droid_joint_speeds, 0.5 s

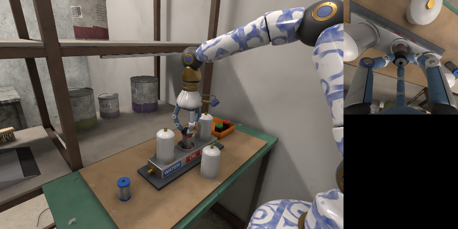R joints 44 34 54 95 -29 67 -65, 530 -41 150, 0 1 -100, 13 99 1, 33, tips 0 -24 146, 22 12 147, -21 12 147. Torso joints 472. Base. Camera 151 445 460, 64 -67 -38, -72 -70 3

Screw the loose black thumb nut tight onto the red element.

[0.19, 0.22, 0.39, -0.01, -0.30, 0.16, -1.52, 0.77, 0.000, 0.000, 0.000, 0.000, 0.000, 0.000, 0.000, 0.000, 0.000, 0.000, 0.000, 0.000, 0.000]
